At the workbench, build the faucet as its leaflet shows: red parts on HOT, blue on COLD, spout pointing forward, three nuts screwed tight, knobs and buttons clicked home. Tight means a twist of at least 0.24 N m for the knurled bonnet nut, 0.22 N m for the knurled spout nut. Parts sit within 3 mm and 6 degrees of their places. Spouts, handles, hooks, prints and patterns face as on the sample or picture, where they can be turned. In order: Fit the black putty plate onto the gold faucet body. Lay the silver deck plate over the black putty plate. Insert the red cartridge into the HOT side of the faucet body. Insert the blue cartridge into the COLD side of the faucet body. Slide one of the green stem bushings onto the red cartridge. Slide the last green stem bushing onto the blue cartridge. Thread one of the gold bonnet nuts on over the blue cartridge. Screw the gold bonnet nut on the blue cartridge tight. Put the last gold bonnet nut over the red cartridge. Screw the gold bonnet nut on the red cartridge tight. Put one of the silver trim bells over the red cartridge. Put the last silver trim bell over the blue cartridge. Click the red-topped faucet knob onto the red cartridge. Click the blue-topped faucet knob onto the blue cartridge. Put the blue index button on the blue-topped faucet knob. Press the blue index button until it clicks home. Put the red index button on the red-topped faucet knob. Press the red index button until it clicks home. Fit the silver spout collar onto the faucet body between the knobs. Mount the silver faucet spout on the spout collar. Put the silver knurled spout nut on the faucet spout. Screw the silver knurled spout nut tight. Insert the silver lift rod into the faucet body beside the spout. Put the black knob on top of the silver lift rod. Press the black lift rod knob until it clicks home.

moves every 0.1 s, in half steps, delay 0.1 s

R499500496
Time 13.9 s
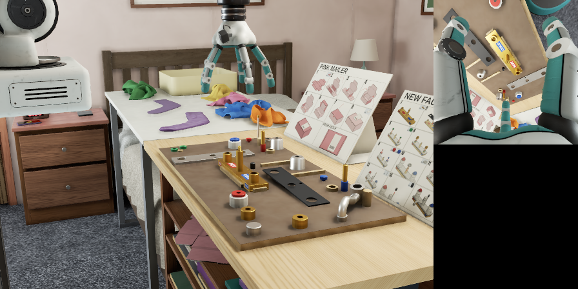C516 R513545548500600500465500594158t500410647i585472647m553573647r447573647l415472647e443421508

Ri502499499l498499499
R499502499i510497495l490497495
R499502499i519494489l481494489
Ri518494489l482494489
Ri516495489l484495489
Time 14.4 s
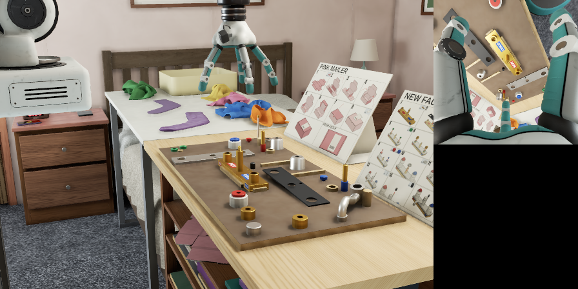C516 R513545548500600500465500594158t500410647i601467638m553573647r447573647l399467638e443421508

Ri512496491l488496491
Ri507498494l493498494
Ri504499496l496499496
hold
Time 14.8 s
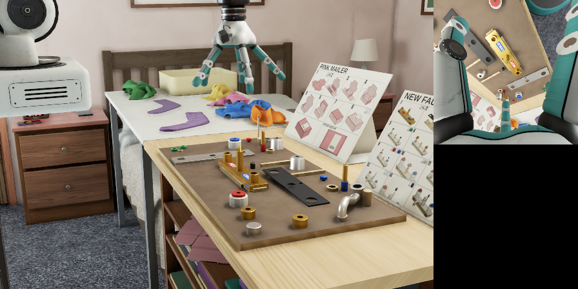C516 R513545548500600500465500594158t500410647i611464630m553573647r447573647l389464630e443421508

B501504500
B504514500
B507527500
B511540500
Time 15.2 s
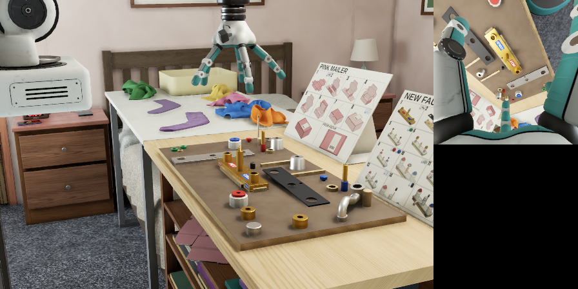C516 R513545553500600500465500594158t500410647i612464629m553573647r447573647l388464629e443421514

B514551500
B516557500
B516560500
B516559500
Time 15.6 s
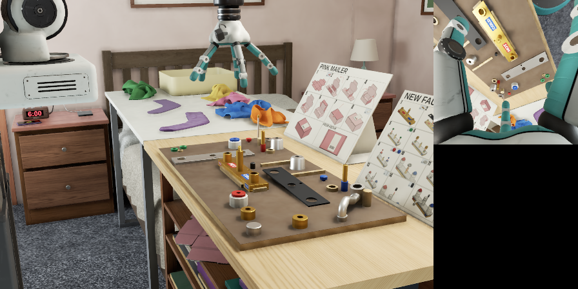C516 R511545578500600500465500594158t500410647i612464629m553573647r447573647l388464629e441421538

B514555500
B512548500
B510538500
B507526500
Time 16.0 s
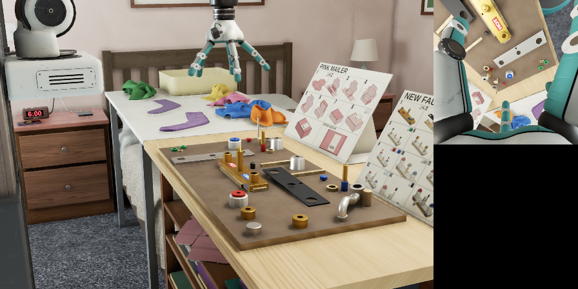C516 R508545600500600500465500594158t500410647i612464629m553573647r447573647l388464629e438421559

B503512500
hold
hold
R506502489500506500500t500503500m498498500r502498500 B500501500
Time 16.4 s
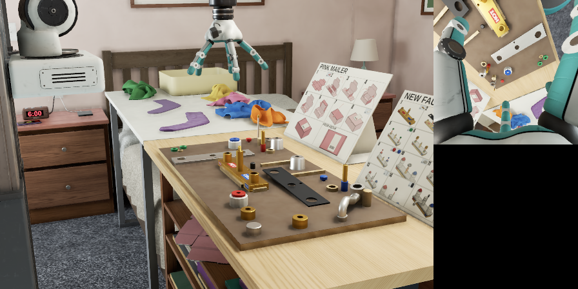C516 R508545602500600500465500594158t500410647i612464629m553573647r447573647l388464629e438421562

R511508483500512500500t500506500m496495500r504495500
R521522468500522500500t500509500m495493500r505493500
R532532452500532500500t500510500m494492500r506492500
R537540441503536500500t500510500m494491500r506491500
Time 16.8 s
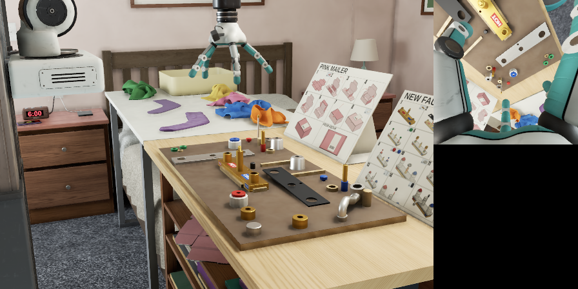C516 R512549597499600500480500598145t500419647i612464629m547565647r453565647l388464629e442423562

R537542441503536500500t500507500m494491500r506491500
R536544442500536500500t500505500m494491500r506491500
R536544445500538500500t500505500m494491500r506491500
R534546447500538500500t500506500m494491500r506491500
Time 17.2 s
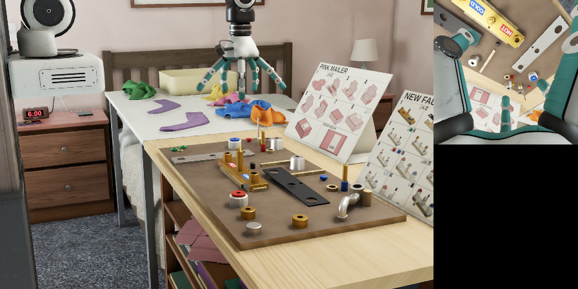C516 R521558585499600501507499600122t500428647i612464629m540555647r460555647l388464629e451427560

R536544445501536499500t500507500m493491500r507491500
R534544444500536500500t500508500m493491500r507491500
R534546444500536500500t500508500m493491500r507491500
R536546445500536500500t500508500m493491500r507491500
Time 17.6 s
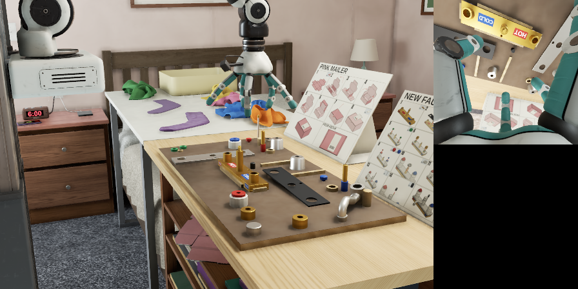C516 R530569572499600502537499593096t500438647i612464629m531543647r469543647l388464629e460433557

R536544445500538500500t500508500m493491500r507491500
R534544447500538500500t500508500m497496500r503496500
R534546447500536500500t500509500m497496500r503496500
R534546447500536500500t500510500
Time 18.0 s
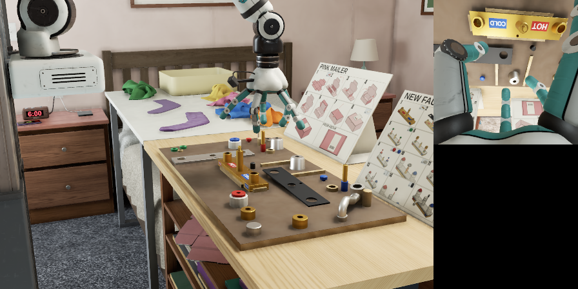C516 R538578561499600502561499579078t500449647i612464629m526537647r474537647l388464629e469441552

R534548447500536500500t500503499m498497499r502497499
R533550448500536500500t500513497i499500501m493489497r508489497l501500501
R532552449500536500500t500503500i501500500m500500499r500500499l499500500
R530554454500538500500t500504500i500500501m499499500r501499500l500500501
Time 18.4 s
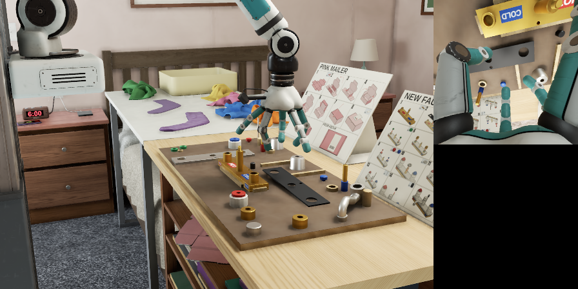C516 R545588552498600503578499563062t500458645i613463629m522530645r478530645l387463629e477450547

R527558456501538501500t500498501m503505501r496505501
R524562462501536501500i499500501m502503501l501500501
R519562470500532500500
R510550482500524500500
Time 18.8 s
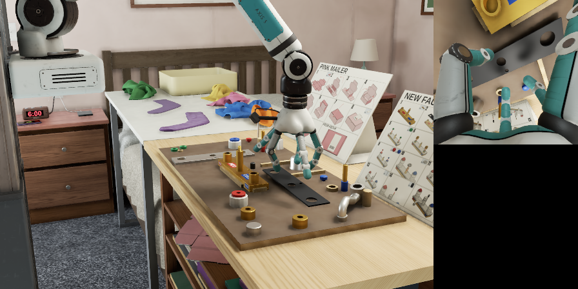C516 R550600544498600504592500540070t500457646i613463629m525535646r475535646l387463629e484462542

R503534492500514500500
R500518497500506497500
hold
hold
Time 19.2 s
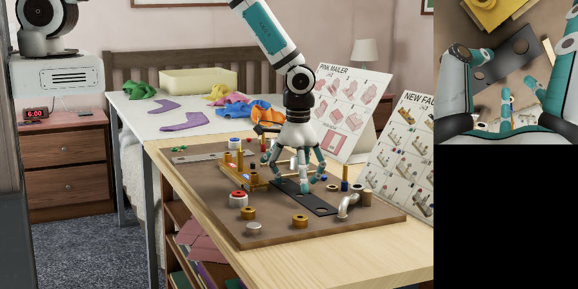C516 R551605543499600504594499533070t500457646i613463629m525535647r475535646l387463629e485466542

hold
hold
R500494494
R502490487497500500500
R504492470
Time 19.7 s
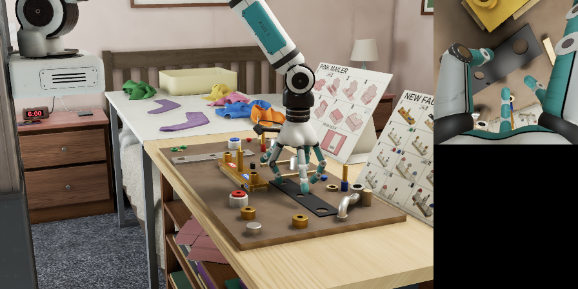C516 R551604541499600504594500534070t500457646i613463629m525535647r475535646l387463629e485465541

R509496455496500499500
R510504445496500499500
R510510448496500499500
R507514462
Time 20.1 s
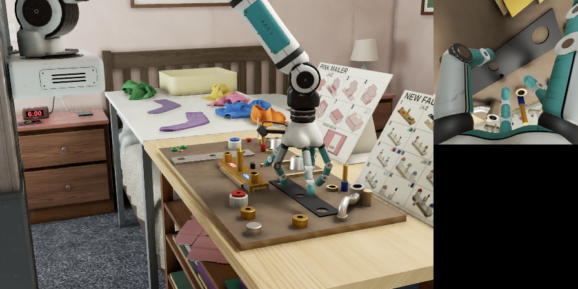C516 R554604531500600501594500534070t500457646i613463629m525535647r475535646l387463629e486467537

R503514480
hold
hold
hold
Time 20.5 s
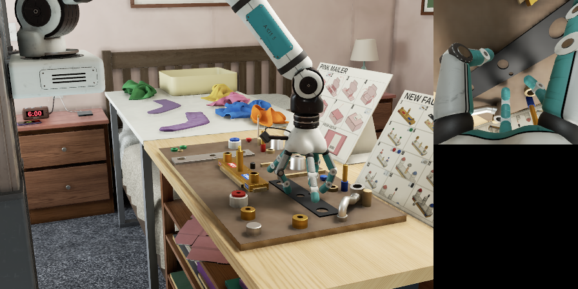C516 R554606528500600501594500534070t500457646i613463629m525535647r475535646l387463629e486469535

hold
R499508501
R499512501497500500500
R499516501
R500512500
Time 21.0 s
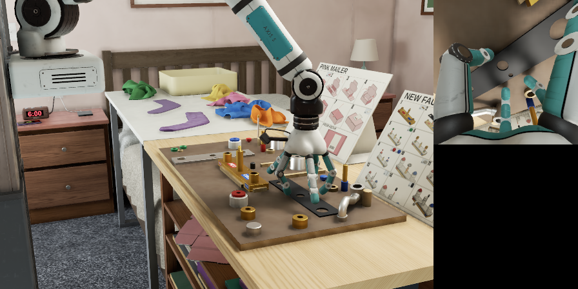C516 R554608529500600499594501534070t500457646i613463629m525535647r475535646l387463629e487470536

R499508499
hold
hold
hold
hold
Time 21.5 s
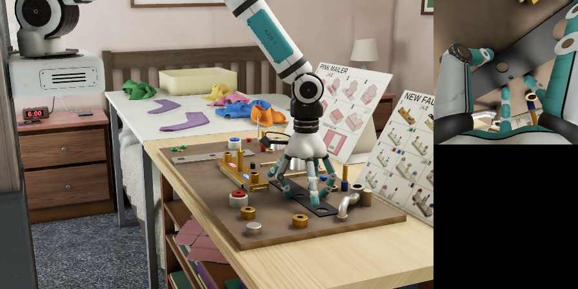C516 R554609529500600499594501534069t500457646i613463629m525534647r475535646l387463629e487471536

Rt500501500m499498500r501499500
Rt500504500m497496500r503497500
hold
R497500503t500504500m497496500r502496500
Rt500504500m497496500r502496500
Rt500504500m497496500r502496500
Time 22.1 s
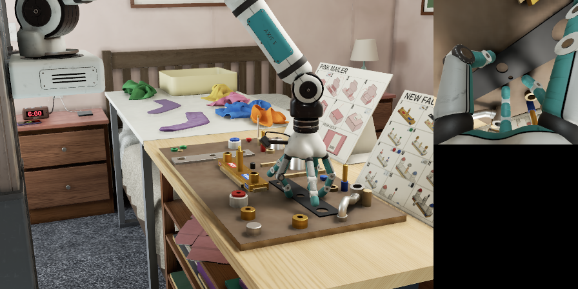C516 R554609529500600499594501534060t500462646i613463629m522530647r477531646l387463629e487471536

Rt500504500m497496500r503497500
Rt500504500m497496500r503497500
R499502499t500504500m497496500r503497500
Rt500504500m497495499r502497500
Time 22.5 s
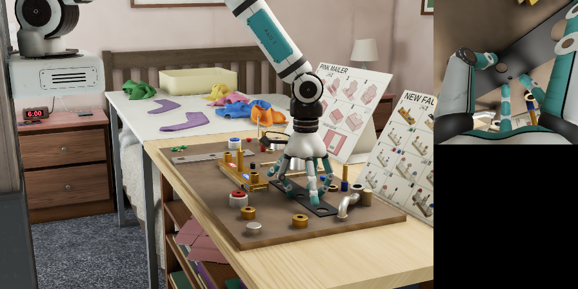C516 R554609529500600499594500534051t500466646i613463629m519527647r481527646l387463629e487471536

Rt500504500m499499499r502496500
Rt500501500m498497499r500499500
Rt500504498i499500501m497495498r502497498l501500501
Rt500508497i495502504m495492497r504494497l505502504
Ri493503506l507502506
Rt500508497i494502505l506502505
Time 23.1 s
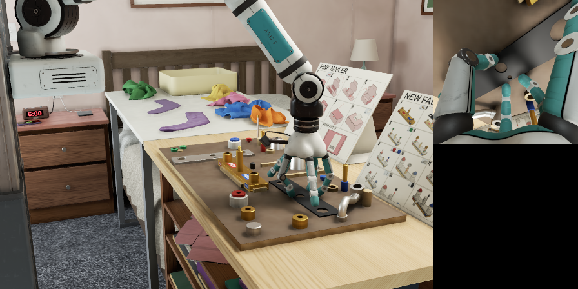C516 R554609529500600499594501534049t500467647i608465633m518527647r482527646l392465633e487471536

Ri494502505l506502505
Ri494502505l506502505
Ri494502504l506502504
Ri494502504l506502504
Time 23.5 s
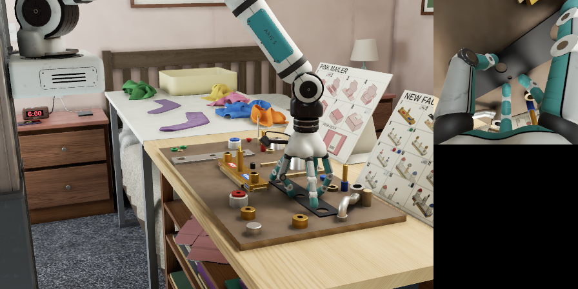C516 R554609529500600499594501534049t500467646i602467639m518527647r482527646l398467638e487471536

R497500500t500507497i495501503r502494498l503501502
Ri494502503m497493497r502495498l505502503
R499496499
R499492499t500507498i496501502m497494498
R499486499i495501502l503501502
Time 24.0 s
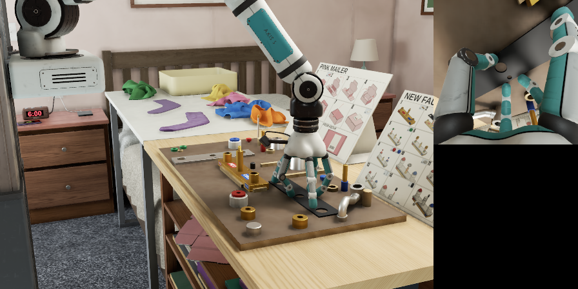C516 R554608529500600499594501534048t500466646i594470643m517526647r482526646l405469642e487470536

R497480500i496501502l503501501
R497466503t500507498m498494498
R493452507
R487434515r501496499l502500501
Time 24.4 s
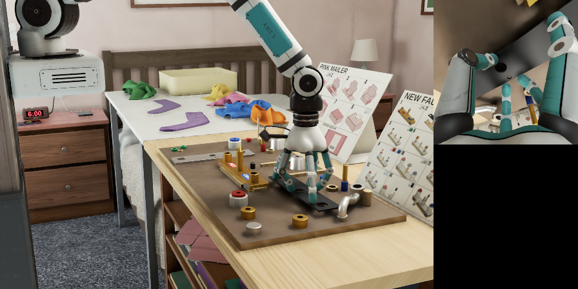C516 R554601529500600499594500534048t500466647i590471645m517526647r482526646l408470644e485464536

R476426527
R461426544
R446434562
R436450574500502500500i501500499
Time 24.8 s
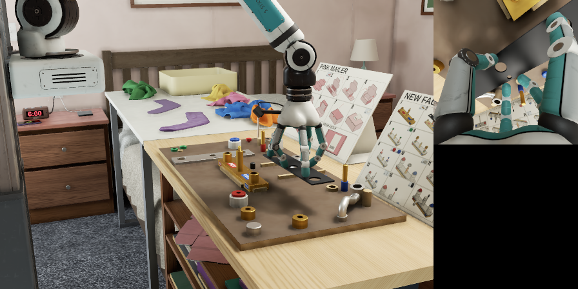C516 R548587536500600499594500534048t500466647i590471645m517526647r482526646l410470645e476450541

R430466580
R427480583
R427490583501500501500
R433498577
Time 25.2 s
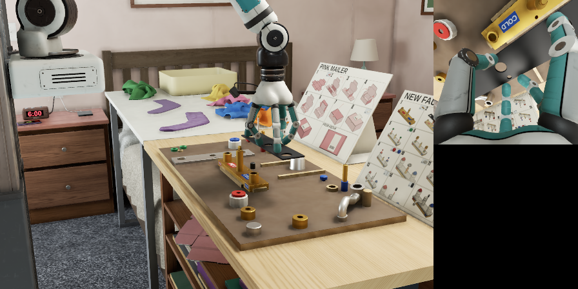C516 R533581553501600499595500533048t500466647i590471644m517526647r482526646l410470645e467439550

R440502567501502501500
R451510553
R463516539
R477520522
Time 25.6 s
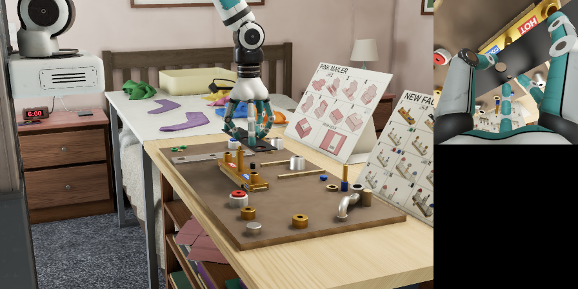C516 R521582567500600499595500532048t500466647i591471644m517526647r482526646l410470645e464437556

R490518510
hold
hold
hold
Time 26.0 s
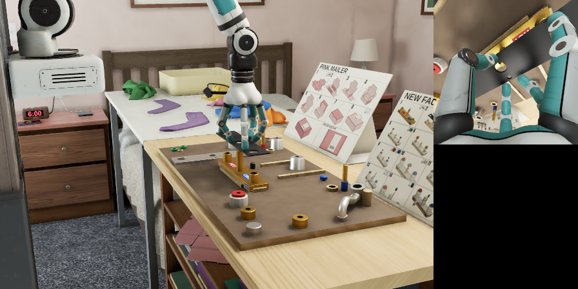C516 R519585569500600499595500532048t500466647i591471644m517526647r482526646l410470645e465438557

hold
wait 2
R499502496
hold
hold
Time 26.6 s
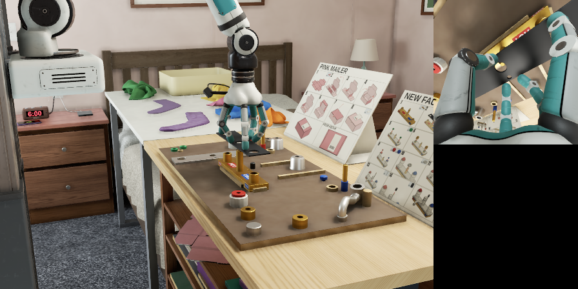C516 R519585569500600500595500532048t500466647i591471644m517526647r482526646l410470645e465438557

hold
R499502501
R500506503
R499512501
R499520499
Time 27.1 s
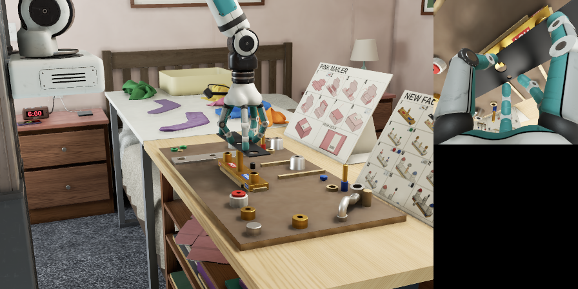C516 R520586569500600500595500532048t500466647i591471644m517526647r482526646l410470645e466438558

R499522499
R499522499
R499518499
R499514499
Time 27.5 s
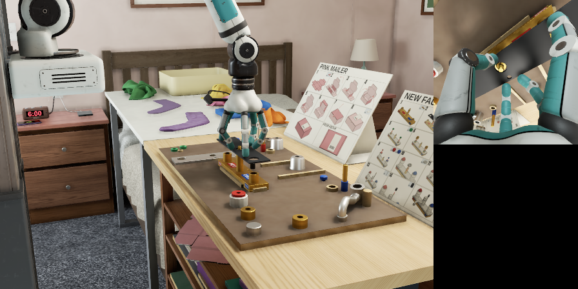C516 R519590569500600500595501532048t500466647i591471644m517526647r482526646l410470645e468441558

hold
hold
hold
R499508499
R499516499
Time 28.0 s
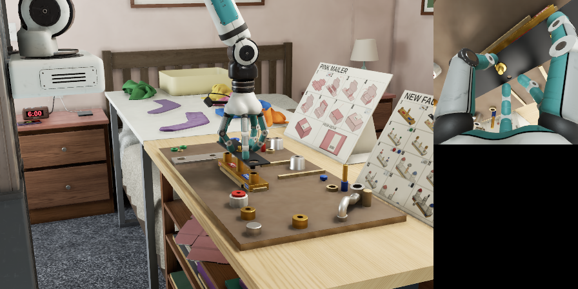C516 R520591570500600500595500532048t500466647i591471644m517526647r482526646l410470645e469442558

R499526499
R499532499
R499530499
R497524497
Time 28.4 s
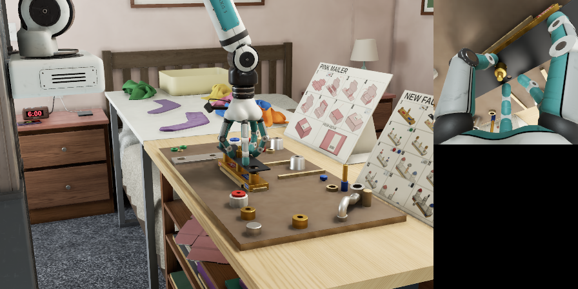C516 R520598570500600500595501532048t500466647i591471644m517526647r482526646l410470645e472446559

R497524497
R497528497
R499524499
R499518499
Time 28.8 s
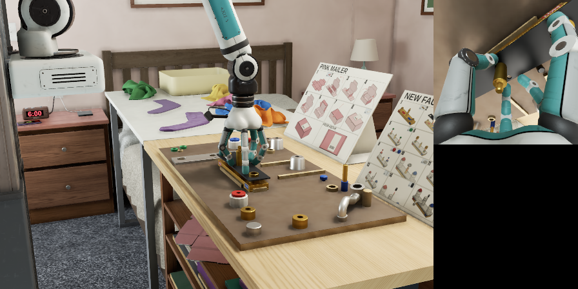C516 R519602569500600500595501532048t500466647i591470644m517526647r482526646l410470645e475450560

R499510499
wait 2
Rt500506498i501500500m498495498l499500499
R499498499t500502498i506498497m501498498r499499499l493498496
Rt500496499i514496492m505504499r495505500l487496492
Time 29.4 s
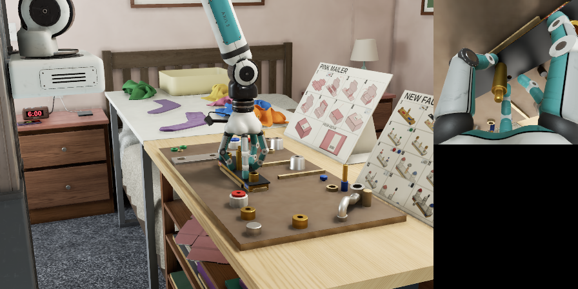C516 R519604569500600500595500532048t500466647i591470644m517526647r482526646l410470645e476451560

R499496499t500491500i520494486m508509500r492509501l482494488
R497492503500506500500t500490501i516495489m508509501r493509501l487496491
R494488508500512500500l489497492
R489484520500522500500i504498496l493498494
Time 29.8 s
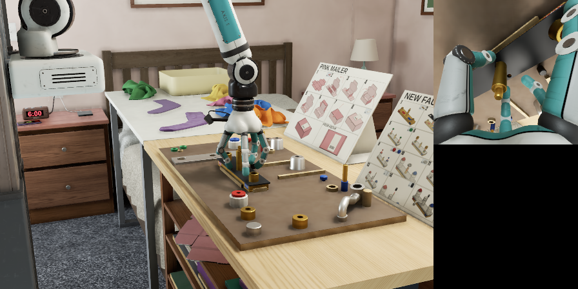C516 R519602570500600500596500529067t500458647i610464631m524533646r476534647l393465634e474449560

R483482531500532500500m501501500
R481484538500536500500
R481486538500536500500i501500499
R481488538500536500500
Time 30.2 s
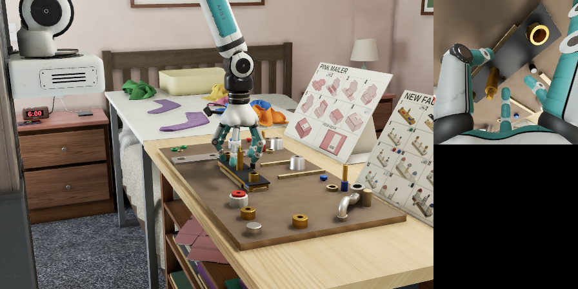C516 R515598578500600499600500503071t500456647i612463629m526535647r474535647l387463629e471446564

R480488539500536500500
R480488539500536500500
R481488538501536499500
R480490537501536499500
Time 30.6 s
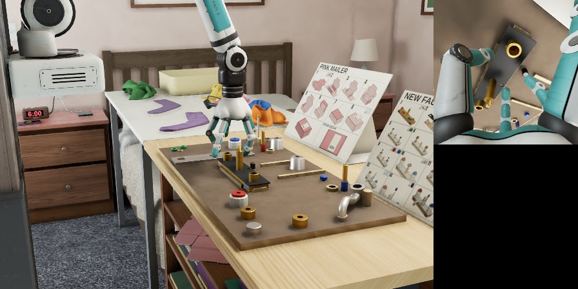C516 R512596586500600499598500480071t500456647i613463629m526535647r474535647l387463629e467444569

R480490537500536500500
R480490539500536500500
R480492539500538500500
R480494539501538501500
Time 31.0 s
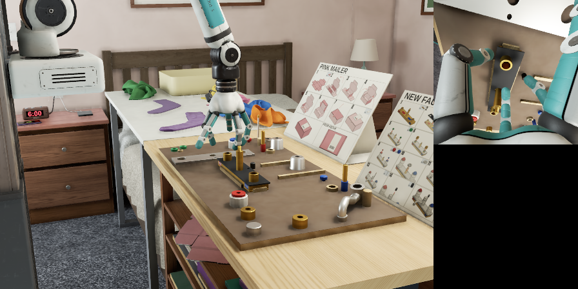C516 R508594594500600499589499454071t500456647i613463629m526535647r474535647l387463629e464442574

R480496539503536500500
R481498538501536499500
R480504537500536500500
R480510539500536500500
